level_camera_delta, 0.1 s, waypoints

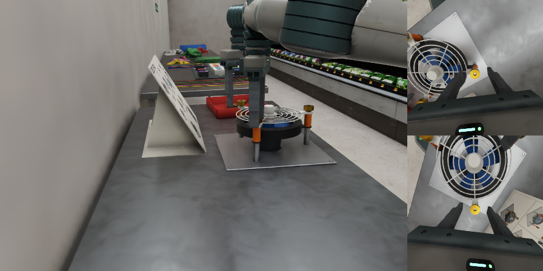R 115 240 1057, 0 100 0, -91 0 -42, 74. L 132 240 846, 0 100 0, -31 0 -95, 74. Camera 1189, -1 32 95, 100 3 0

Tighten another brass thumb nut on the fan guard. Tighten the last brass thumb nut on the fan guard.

R500501500500376500500 L500500500501375500500
